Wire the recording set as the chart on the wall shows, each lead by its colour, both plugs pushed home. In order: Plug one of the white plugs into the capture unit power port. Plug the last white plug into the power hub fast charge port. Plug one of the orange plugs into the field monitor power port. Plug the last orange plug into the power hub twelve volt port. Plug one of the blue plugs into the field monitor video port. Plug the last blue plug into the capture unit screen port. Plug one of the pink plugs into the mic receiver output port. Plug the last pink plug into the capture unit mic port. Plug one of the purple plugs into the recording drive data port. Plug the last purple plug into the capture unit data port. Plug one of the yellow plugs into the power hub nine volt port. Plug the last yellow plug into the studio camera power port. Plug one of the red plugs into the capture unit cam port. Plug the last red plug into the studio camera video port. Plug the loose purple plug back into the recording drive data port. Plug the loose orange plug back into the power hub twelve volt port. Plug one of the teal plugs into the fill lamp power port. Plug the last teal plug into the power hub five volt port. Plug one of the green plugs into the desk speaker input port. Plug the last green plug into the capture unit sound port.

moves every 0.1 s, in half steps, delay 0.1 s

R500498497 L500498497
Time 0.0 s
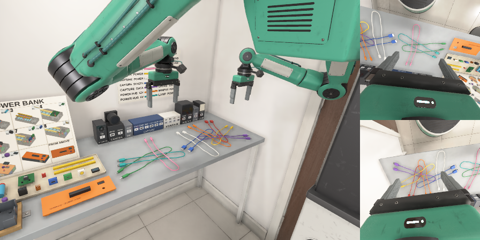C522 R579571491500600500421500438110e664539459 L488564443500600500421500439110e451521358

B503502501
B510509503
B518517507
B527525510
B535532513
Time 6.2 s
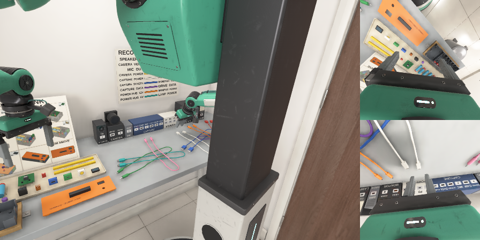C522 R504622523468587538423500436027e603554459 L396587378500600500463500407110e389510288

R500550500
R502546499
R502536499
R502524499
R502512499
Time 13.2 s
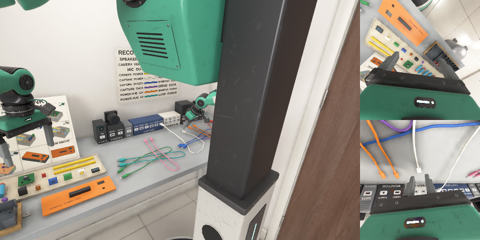C522 R513628529459587529442500418027e611543470 L397587378500600500463500407110e389510288

R502536499500502500500
R503526497
R502514499
hold
R500502500500500500473
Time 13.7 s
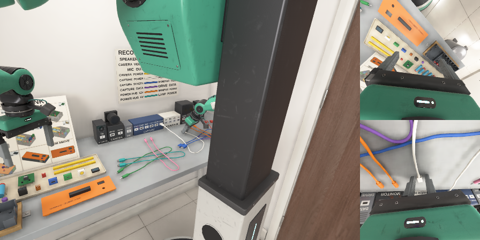C522 R513635529459586529441500419027e607547469 L397587378500600500463500407110e389509288

hold
hold
hold
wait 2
R502484499
R503462497500502500500
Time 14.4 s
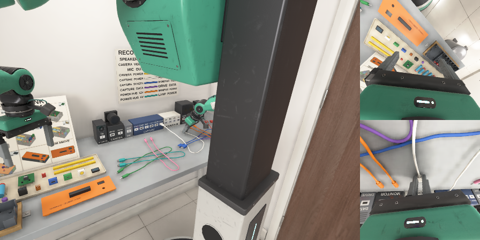C522 R513635529459587529441500419012e607547469 L397587378500600500463500407110e389510288

R502432499501512502500
R493418501501522502500
R459434511500530500500
R428464527500534500500
R426502537500528500500
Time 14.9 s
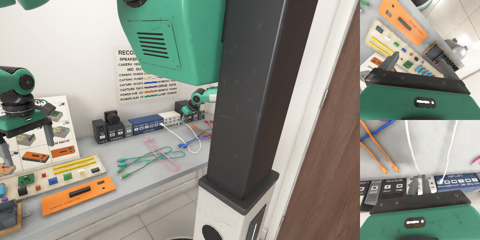C522 R508619531465586536428499431012e607548465 L397587378500600500464500407110e389509288

R443532538502520499500
R467538529502510499500
R483530517500504500500
R495516510
hold
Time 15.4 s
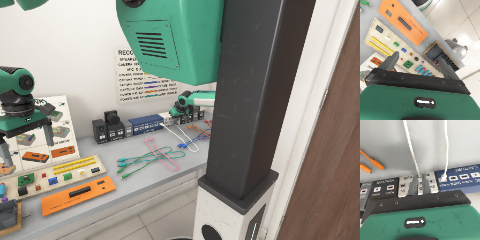C522 R496626539471587540419500441012e588559465 L397587378500600500463500407110e389509288

hold
hold
R497498505
R492498512
R490498513
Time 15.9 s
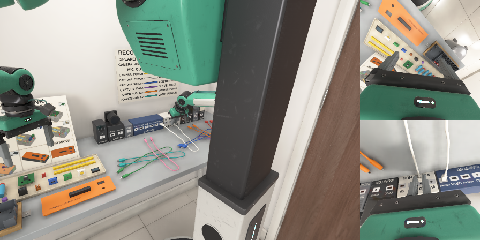C522 R495626540471587541419500441012e587559465 L397587378500600500463500407110e389509288

R493498514
R493498514
R492498515
R489498518
R489498518
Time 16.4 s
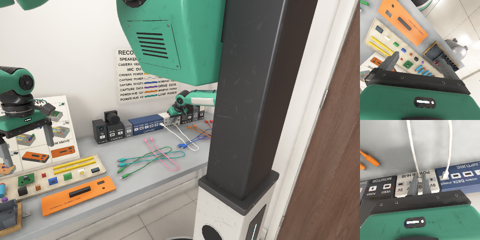C522 R493626543471587540419500441012e584559468 L397587378500600500463500407110e389509288

R490498516
hold
hold
R495498510
R498498504504500505515
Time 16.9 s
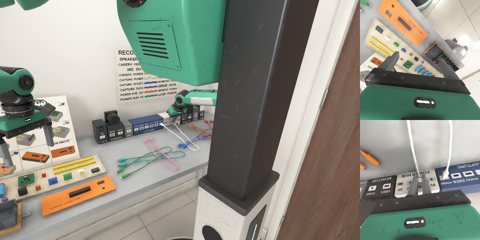C522 R493626543472588539419500441012e583559468 L397587378500600500463500407110e389510288

R498498501504500505507
R502496499
R509478489
R518458487
R538452492500496500500
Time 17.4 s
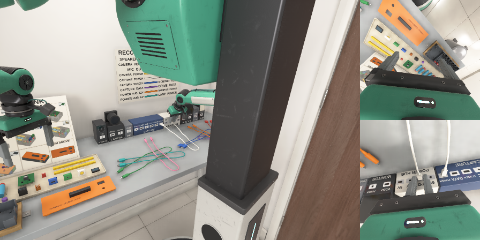C522 R493623542470586541419500441019e585559467 L396587378500600500464500407110e389509288

R560456499500492500507
R580474508500488500500
R592492516500486500500
R588504517500486500500
R577512516500488500500
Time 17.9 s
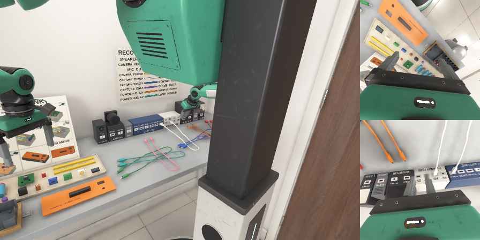C522 R513616544467586538425500434026e603548469 L397587378500600500463500407110e389509288

R553524510500490500500
R531530505500492500500
R514520501
hold
hold
